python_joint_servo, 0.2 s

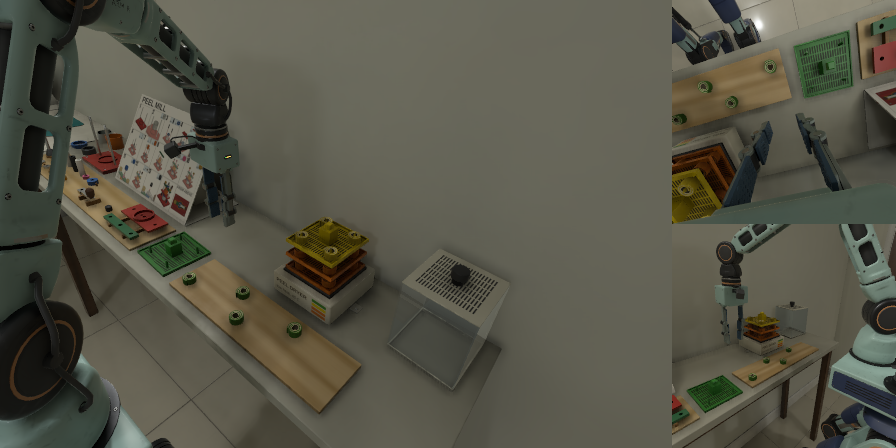R joints -32 26 -3 98 1 56 31, 460 249 953, 1 0 -100, 3 100 0, 44. Torso joints 313. Base. Camera 43 -376 1401, 69 49 -54, 62 -78 8
arm.servo_j([-0.563, 0.446, -0.046, 1.712, 0.017, 0.981, 0.540])
arm.gripper.move(0.044)
torso.move(0.313)
base.move(0.000, 0.000, 0.000)

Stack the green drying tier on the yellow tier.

arm.servo_j([-0.649, 0.488, -0.031, 1.713, 0.011, 0.939, 0.652])
